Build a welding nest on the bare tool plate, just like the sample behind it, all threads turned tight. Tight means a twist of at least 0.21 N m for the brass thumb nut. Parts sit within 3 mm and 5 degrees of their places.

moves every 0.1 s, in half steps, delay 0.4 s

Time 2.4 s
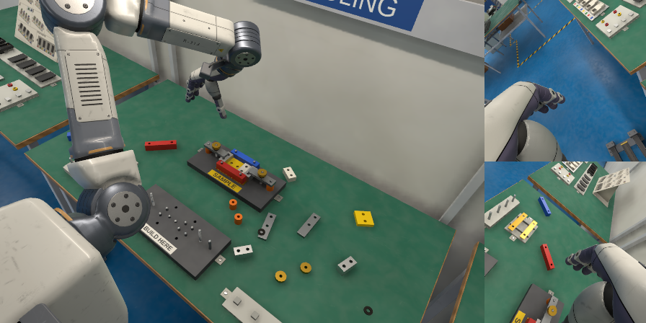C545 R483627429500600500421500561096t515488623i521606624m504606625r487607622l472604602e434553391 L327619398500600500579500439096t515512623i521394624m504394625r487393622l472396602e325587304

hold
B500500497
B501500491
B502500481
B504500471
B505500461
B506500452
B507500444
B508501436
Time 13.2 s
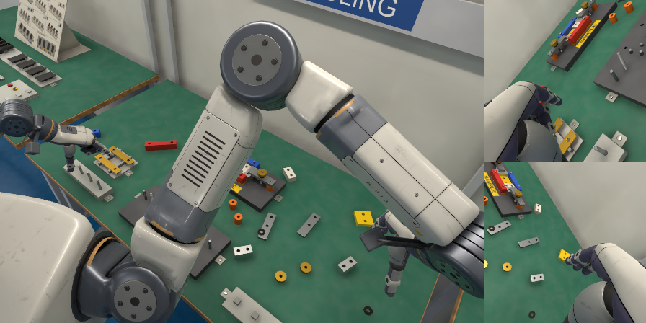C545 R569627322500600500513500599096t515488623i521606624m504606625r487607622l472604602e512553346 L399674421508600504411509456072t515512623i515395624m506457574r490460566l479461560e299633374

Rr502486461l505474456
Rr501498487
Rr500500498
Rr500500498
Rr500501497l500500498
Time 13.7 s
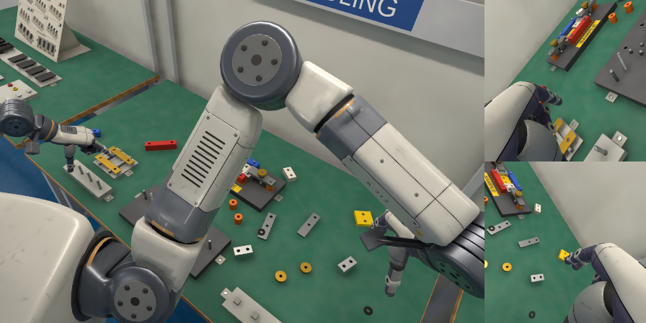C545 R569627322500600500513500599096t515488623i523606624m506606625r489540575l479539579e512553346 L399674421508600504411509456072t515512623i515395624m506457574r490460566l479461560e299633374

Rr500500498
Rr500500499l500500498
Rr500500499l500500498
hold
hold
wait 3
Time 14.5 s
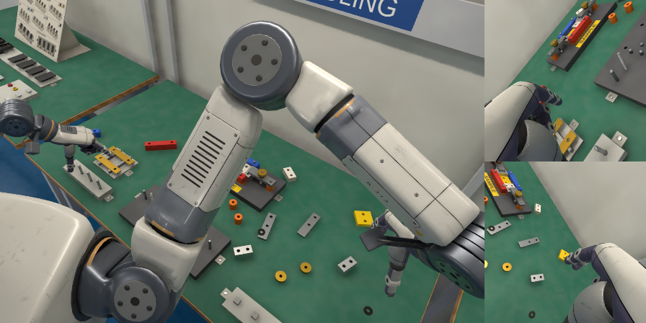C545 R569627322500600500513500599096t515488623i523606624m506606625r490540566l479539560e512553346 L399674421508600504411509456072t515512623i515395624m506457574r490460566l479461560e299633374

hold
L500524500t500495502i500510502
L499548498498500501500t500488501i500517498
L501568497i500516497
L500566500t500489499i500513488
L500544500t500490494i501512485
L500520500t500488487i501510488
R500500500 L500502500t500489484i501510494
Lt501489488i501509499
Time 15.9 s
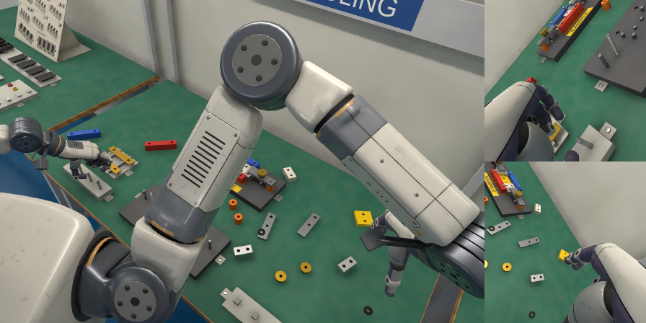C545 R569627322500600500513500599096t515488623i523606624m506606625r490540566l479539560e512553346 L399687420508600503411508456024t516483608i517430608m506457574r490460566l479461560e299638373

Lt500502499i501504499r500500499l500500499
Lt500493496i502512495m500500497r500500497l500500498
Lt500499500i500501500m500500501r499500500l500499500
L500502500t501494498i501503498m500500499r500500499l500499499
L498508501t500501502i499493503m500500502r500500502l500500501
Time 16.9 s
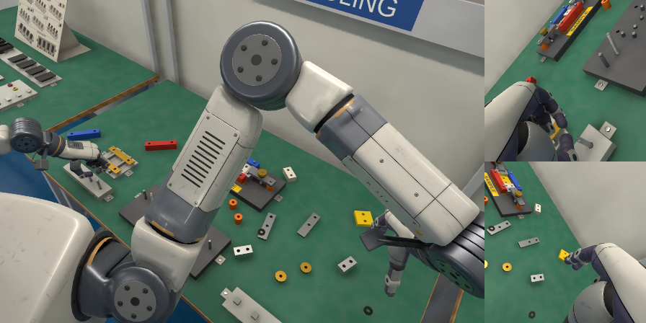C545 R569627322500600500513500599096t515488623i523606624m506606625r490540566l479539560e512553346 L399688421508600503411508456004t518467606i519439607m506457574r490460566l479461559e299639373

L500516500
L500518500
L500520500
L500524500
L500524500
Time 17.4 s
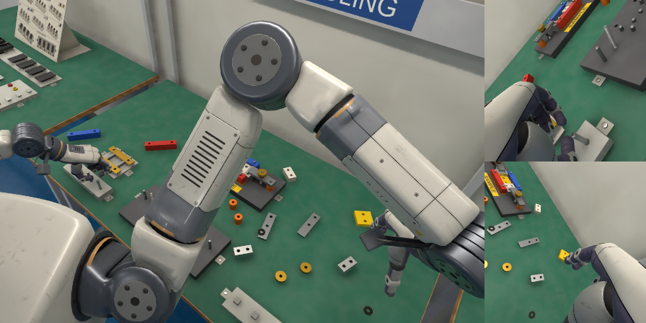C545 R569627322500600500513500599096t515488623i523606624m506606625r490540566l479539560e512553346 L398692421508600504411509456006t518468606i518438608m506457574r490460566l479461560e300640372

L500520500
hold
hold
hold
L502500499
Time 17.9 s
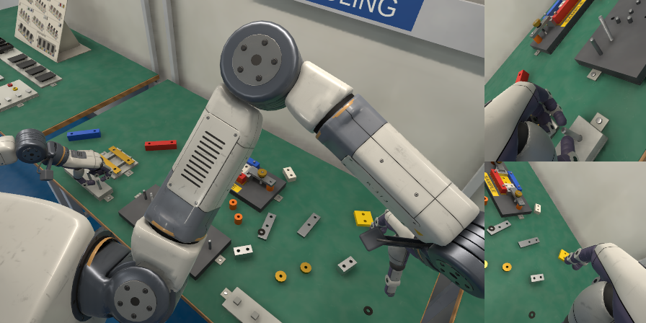C545 R569627322500600500513500599096t515488623i523606624m506606625r490540566l479539560e512553346 L398697421508600504411509456006t518468606i518438608m506457574r490460566l479461560e300642372

hold
L502500499
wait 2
L502502499t500495500i500505500
L502502499498500501500
Li500505500
Li501505500
Lt500501500i501505500
Lt500502499i500502498
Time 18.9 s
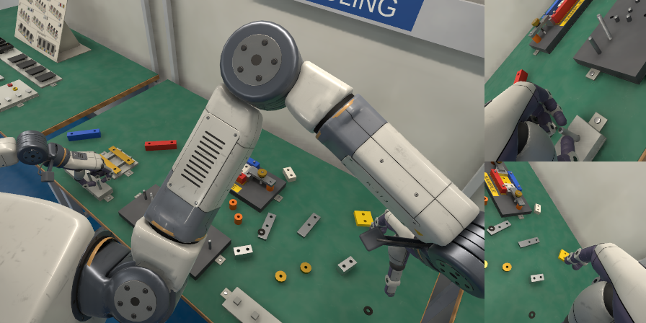C545 R569627322500600500513500599096t515488623i523606624m506606625r490540566l479539560e512553346 L399698421508600504411509456004t518467606i518439608m506457574r490460566l479461560e300643372

Lt500498497i500503497m500500497r500499498l500499498
Lt501495497r500500497l501500497
L500494500m500500497r500500497l501499497
L500486500t501495499i501504499m500500497r500500497l501499497
L500486500m500500497r500500497
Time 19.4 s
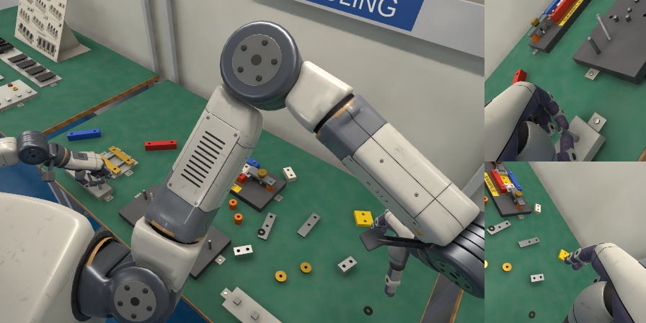C545 R569627322500600500513500599096t515488623i523606624m506606625r490540566l479539560e512553346 L399698421508600503411508456000t518466607i519445608m506457574r490460566l479461560e300643372

Li501505498m500500497r500500497l500500498
Lt500495498m500500497r500500497l500500498
Lm500500497l500500498
Lm500500497r500499497l500499498
L500492500
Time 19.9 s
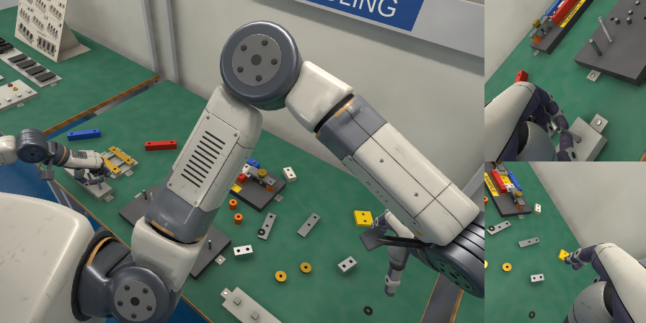C545 R569627322500600500513500599096t515488623i523606624m506606625r490540566l479539560e512553346 L399696420508600503411508456000t518464606i519445608m506456569r490460561l479460555e300642372

L500478500m500499498l500499498
L500464500
L500456500m500499498r499499499
L500462500
hold
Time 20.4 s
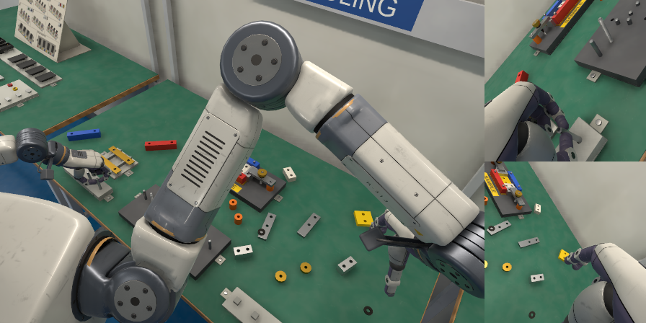C545 R569627322500600500513500599096t515488623i523606624m506606625r490540566l479539560e512553346 L399696420508600503411508456000t517464606i519445608m506456565r490459557l478459552e300642372

L500496500t501495498r500498499
hold
hold
L512484497
L529470490
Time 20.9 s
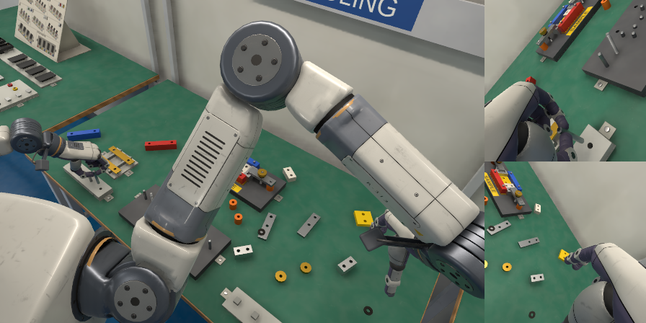C545 R569627322500600500513500599096t515488623i523606624m506606625r490540566l479539560e512553346 L399688420508600503411508456000t517464606i519445608m506455563r490458556l478458551e300639373

L556464479
L579470470
L596476463
L603480463501500502500
L604484461e586514558
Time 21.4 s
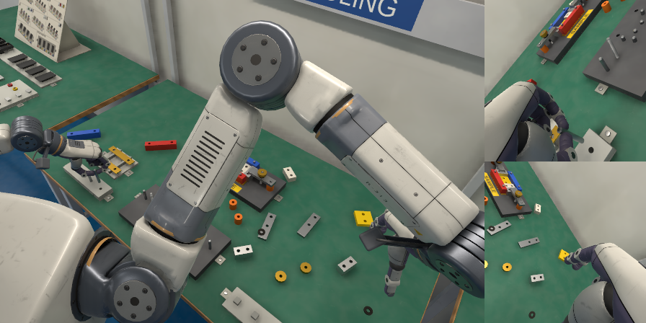C545 R569627322500600500513500599096t515488623i523606624m506606625r490540566l479539560e511553346 L402684419508600503411508456000t518464606i519445608m506455563r490457556l478458551e302639376

L604486461e590512554
L604486461e596512548
L607486461e603512544
L605484462
L605484459
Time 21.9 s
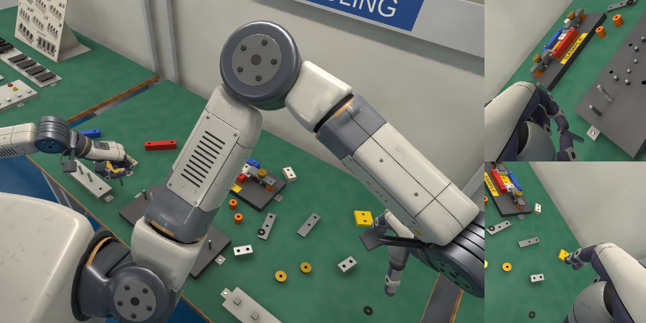C545 R569627322500600500513500599096t515488623i523606624m506606625r490540566l479539560e511553346 L426679410507600504411507456000t518464606i519445608m506455563r490457556l478458551e321643389

L604486461
L604490461
L601506463
L594528465e595512498
L575558471
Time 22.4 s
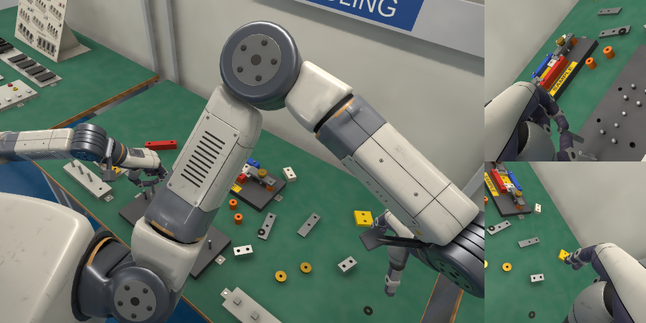C545 R569627322500600500513500599096t515488623i523606624m506606625r490540566l479539560e511553346 L449675402507600504411508456000t518464606i519445608m506455563r490457556l478458551e343645397

L550578481
L523582491
L509568496
L500538500
L499516498
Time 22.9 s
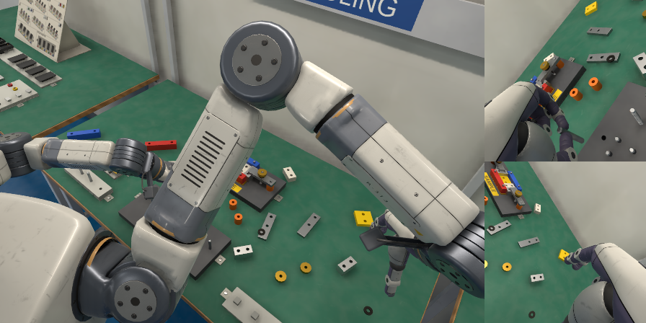C545 R569627322500600500513500599096t515488623i523606624m506606625r490540566l479539560e511553346 L474682392506600504411507456000t518464606i519445608m506455563r490457556l478458551e369650397

hold
L500500500
hold
hold
L499498498501500502500
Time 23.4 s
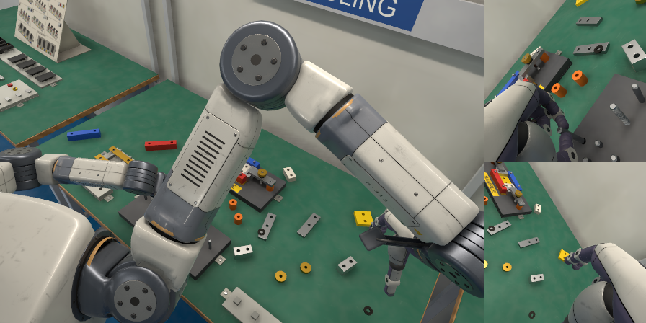C545 R569627323500600500513500599096t515488623i523606624m506606625r490540566l479539560e511553346 L476693391507600504411508456000t518464606i519445608m506455563r490457556l478458551e369655394

hold
L502500499
L501504502t502494498
L502506503
L499508503
L500508500
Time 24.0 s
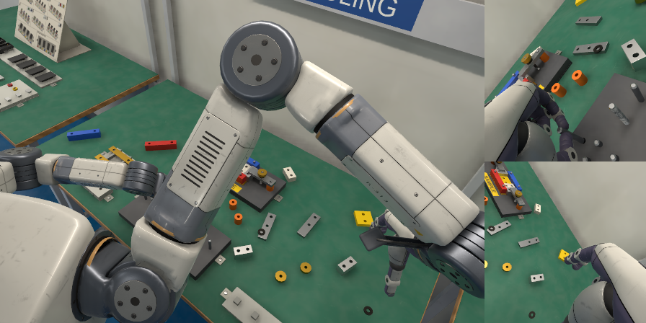C545 R569627322500600500513500599096t515488623i523606624m506606625r490540566l479539560e512553346 L476693391506600504411507456000t518464606i519445608m506455563r490457556l478458551e370655394

hold
hold
hold
Lt500497499i500503499
L500500500t500500501i500501500
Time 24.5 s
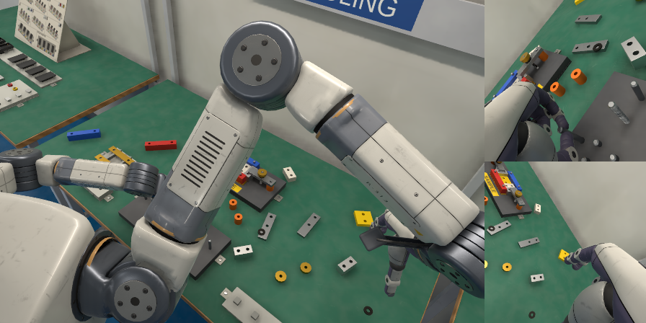C545 R569627322500600500513500599096t515488623i523606624m506606625r490540566l479539560e512553346 L476694391506600504411507456000t518463606i519445608m506455563r490457556l478458551e369656394

L500498500t500502500i500498500
L499494503t500504500i500496500
L499484503499500503500t500510499i499488499m500501503r500501502l500501501
L499474498498500504500t499515500i498483499m500501507r500504504l501503503
L495472489498500504500t498511501i498487499m500502507r500501505l501502505
L489480481496500505500t499505500i499494500m500500506r500501503
L484492477496500505500m500500505r500499505l500500502
L483504478496500505500l500500502e495494503
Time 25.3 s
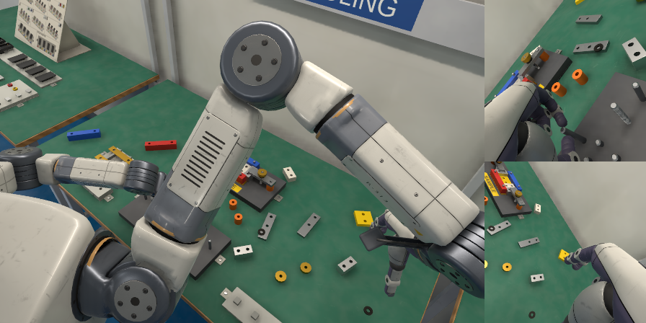C545 R569627322500600500513500599096t515488623i523606624m506606625r490540566l479539560e512553346 L476692392505600504411506456009t518471606i518437608m506456564r490457557l478459551e370655394

L488518482496500505500
L494526492r500500502l500500502
L498528497t499500500m500500501
L498526501r500501501l501500502
L498524501r500501501
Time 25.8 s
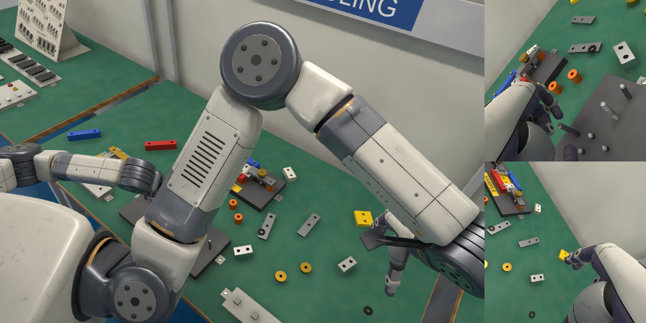C545 R569627322500600500513500599096t515488623i523606624m506606625r490540566l479539560e512553346 L473690387501600501410502456021t517479606i517427608m506457573r490459564l478461557e370653395

L497528499
L497536499
L497540499
L494548499
L494546499496500505500
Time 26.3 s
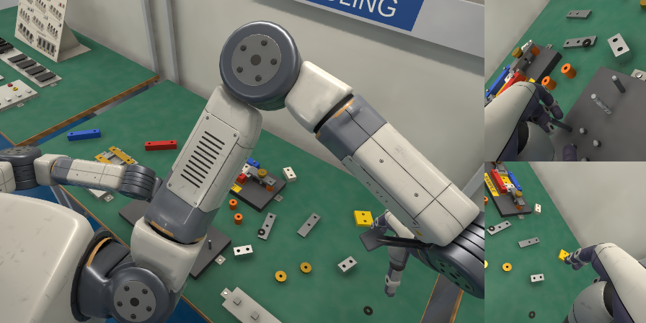C545 R569627322500600500513500599096t515488623i523606624m506606625r490540566l479539560e511553346 L472695386501600501410501456021t516478606i517427608m507457574r490460566l479461559e369655395

L494538499m499499502
Lm499499504
hold
hold
L497516499498500504500t501494500i501506500m500500504
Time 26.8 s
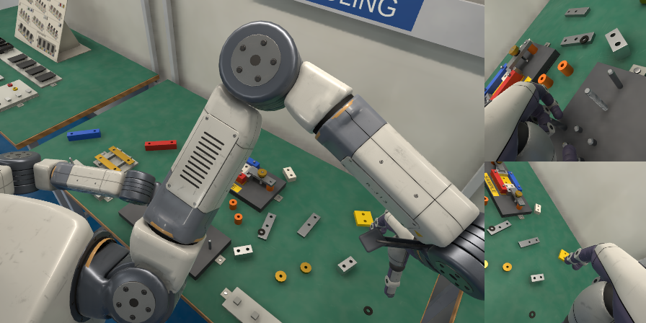C545 R568626322500600500513500599096t515488623i523606624m506606625r490540566l479539560e512553346 L473698386503600502410503456021t516479606i517427608m507457572r490460566l479461559e368657393

L498496501499500503500t501495500i500501500m500500503
L499474503500500500500t500497499i500503499m500500499r500500499l500500499
L493452507t500496498i500504498m500500497r500500497l500500497
L467444520l501500497e469464519
L438452533498496501500i500504499m500500497r500500497
L415472549500494500500t500497500i500503500m500500497r500500497l501499498
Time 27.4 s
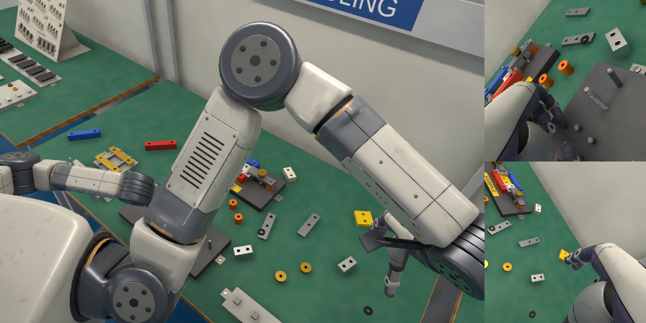C545 R569627322500600500513500599096t515488623i523606624m506606625r490540566l479539560e512553346 L472698386503600503410504456016t517475606i517431608m506456574r490460566l479461559e368657393

L404488554500494500500t500499502i500503502m500500503r500500503l500500503
L397498558499494498500t500499502i500503502
L397500556499492498500t501501501i500500501e389482484
L396500557500492500500t501497499i501503499m500500499r500500499l500500499
L396498557502492499500t500500499i500502499m500500501r500500501l500500501
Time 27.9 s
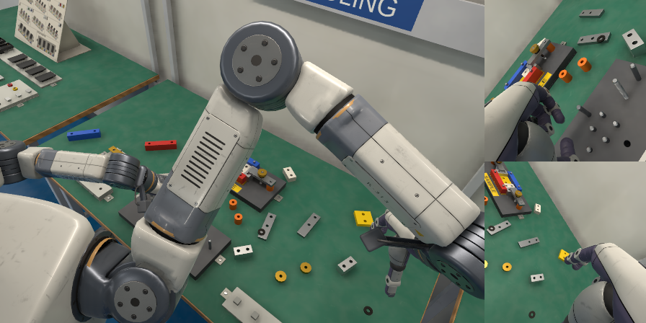C545 R569627322500600500513500599096t515488623i523606624m506606625r490540566l479539560e511553346 L460687394503600504412504453008t517470605i518436606m506456569r490460562l479460556e352651396

L399498557502492499500t500498499i500504499m500500499r500500499l500500499
L397500558499490498500t500500501i500501500m500500502r500500501l500500501
L397500556499492498500i500499501
L396500557500492500500
L397498558502492499500e423468455
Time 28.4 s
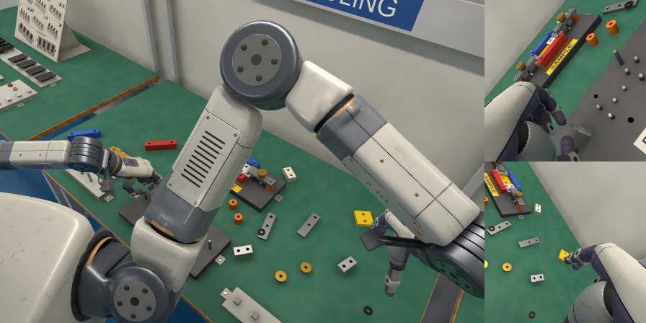C545 R569627322500600500513500599096t515488623i523606624m506606625r490540566l479539560e512553346 L437687406504600504414506449005t518468606i518438607m506457573r490460565l479461558e331647392

L397498558502490499500e431466455
L396500557502490499500
L399500554500492500500
L399500557499492498500
L399498557499492498500
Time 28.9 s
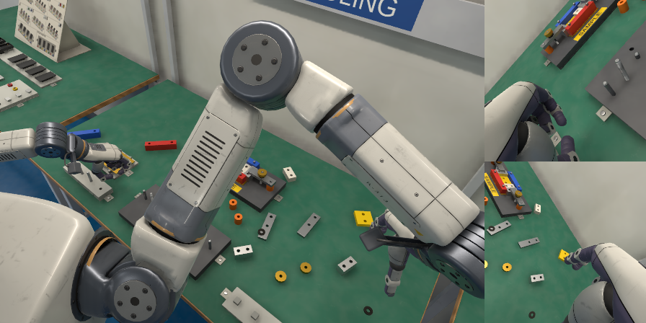C545 R569627322500600500513500599096t515488623i523606624m506606625r490540566l479539560e512553346 L412687421505600504418507443005t518468607i518438608m506457574r490460566l479461559e310641382

L399498557502494499500
L404502554502496499500
L421512544500496500500
L440520533500496500500
L470518516
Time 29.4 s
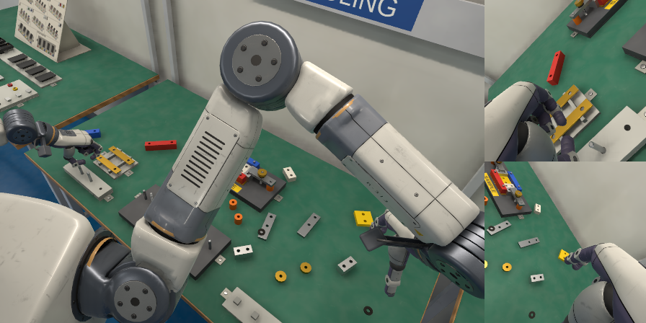C545 R569627322500600500513500599096t515488623i523606624m506606625r490540566l479539560e511553346 L387686435506600505423508437005t518468607i518438608m506457574r490460566l479461559e297635371

L487508506
hold
hold
hold
L502516499
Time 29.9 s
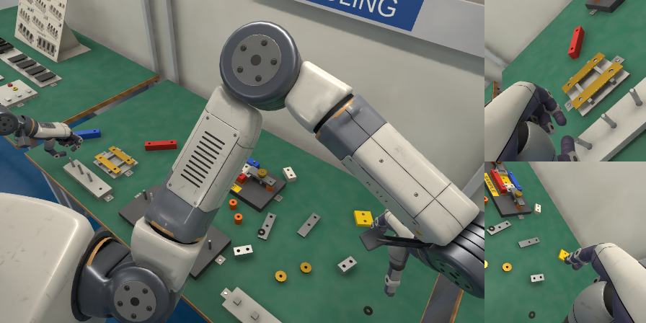C545 R569627323500600500513500599096t515488623i523606624m506606625r490540566l479539560e511553346 L369689445507600506425509434006t518468607i518438608m506457574r490460566l479461559e293634366

L502532496
L502536496e502502503
L502528499e501500502
L500524500e504506502
L502524499
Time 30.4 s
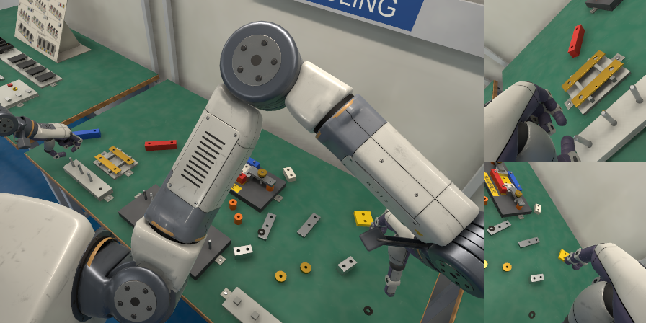C545 R569627322500600500513500599096t515488623i523606624m506606625r490540566l479539560e511553346 L369691444507600506425509434005t518468607i518438608m506457574r490460566l479461559e293634366

L500516500
hold
hold
hold
L500500500500498500500t500495500i501505500
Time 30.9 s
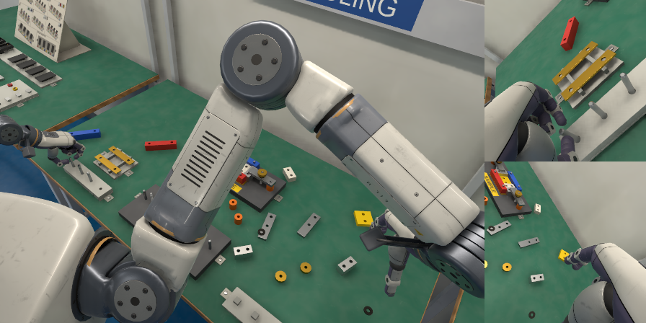C545 R569627322500600500513500599096t515488623i523606624m506606625r490540566l479539560e512553346 L369698444507600506425509434006t518468607i518438608m506457574r490460566l479461559e294636366

L498500501
Li500505500
Li500505500
Lt500504500i500501500
L500498500t500501498i500502498m500500499r500500499
L500492500t501497497i501503497m500500497r500500497l500500498
